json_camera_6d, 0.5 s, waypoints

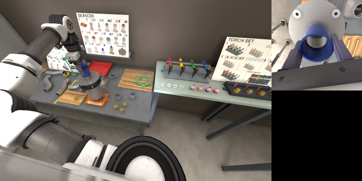R -302 -121 547, 0 67 74, -3 -74 67, 56. Base. Head 11 49. Camera 610, 0 -66 -75
{"arm": {"position": [-0.302, -0.121, 0.547], "rotation": [-1.000, 0.017, -0.018, -0.025, -0.744, 0.667], "gripper": 0.056}, "base": [0.000, 0.000, 0.000], "head": [0.199, 0.848]}

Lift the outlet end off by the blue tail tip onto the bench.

{"arm": {"position": [-0.268, -0.133, 0.518], "rotation": [-1.000, 0.016, -0.019, -0.025, -0.746, 0.665], "gripper": 0.046}, "base": [0.000, 0.000, 0.000], "head": [0.198, 0.848]}
